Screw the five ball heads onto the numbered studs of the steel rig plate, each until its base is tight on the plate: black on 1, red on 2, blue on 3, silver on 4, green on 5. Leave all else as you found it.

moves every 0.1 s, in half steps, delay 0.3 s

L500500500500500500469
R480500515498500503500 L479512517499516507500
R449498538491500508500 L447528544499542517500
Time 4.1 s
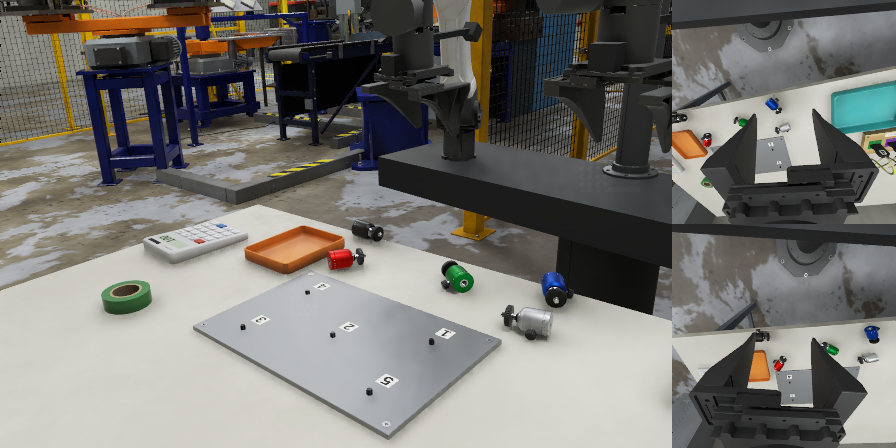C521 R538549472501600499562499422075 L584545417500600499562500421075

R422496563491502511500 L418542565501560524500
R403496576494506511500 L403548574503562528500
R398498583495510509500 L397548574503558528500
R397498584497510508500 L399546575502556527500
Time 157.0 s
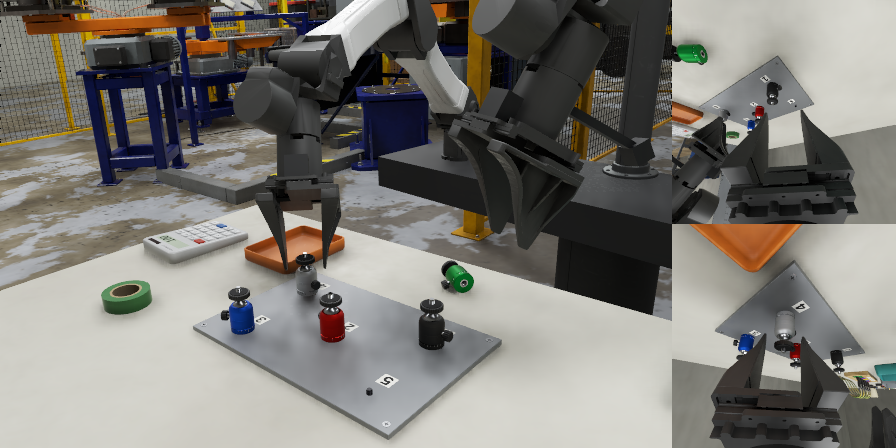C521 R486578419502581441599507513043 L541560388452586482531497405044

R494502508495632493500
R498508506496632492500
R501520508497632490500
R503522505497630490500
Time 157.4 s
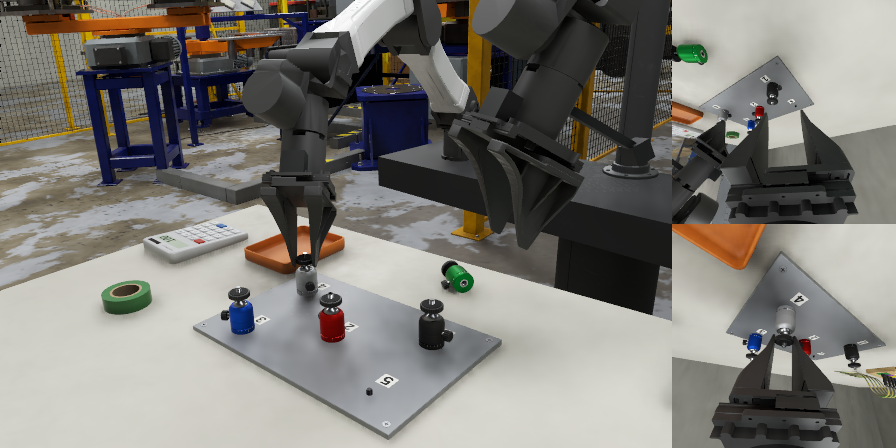C521 R487578419482581444597504476024 L541560388452586482531497405044

R503514500496614492523
R503508500498530496500
R503504500501438498500
R509502502505384504500
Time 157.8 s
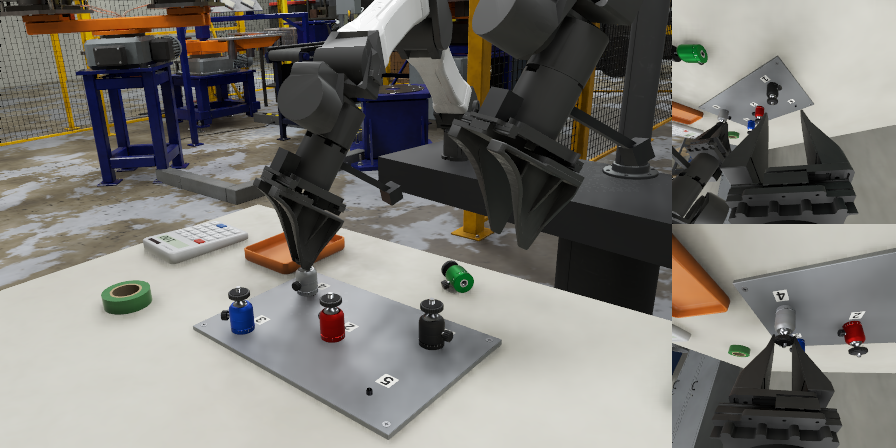C521 R486578420447581474542499409024 L541560388452586482531497405044

R502492501502374507500
R497490500501372508500
R495492496498370509500
R492488491497372510500
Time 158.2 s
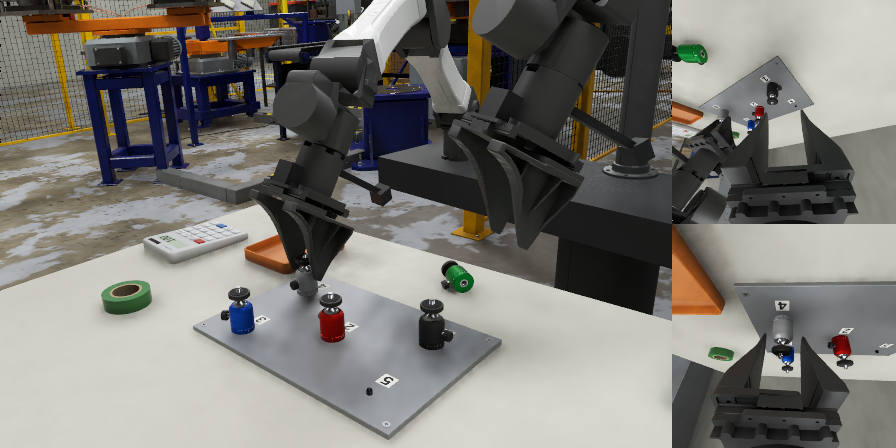C521 R487581420461582458574500432047 L541560388452586482531497405044

R490486484497390510461
R498494493499472504500
R508508509503562492500
R493504509498616493500
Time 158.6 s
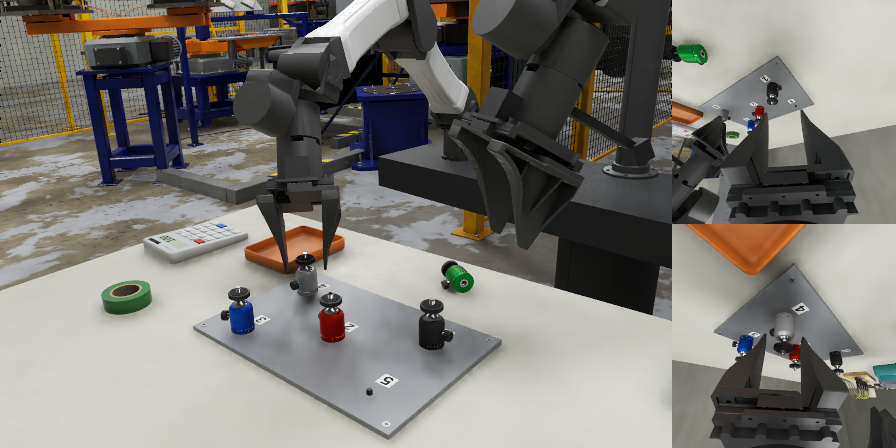C521 R486578419502581441599507513047 L541560388452586482531497405044

R495502506495630493500
R498510506495632493500
R501522508499632492500
R503522505497630490500
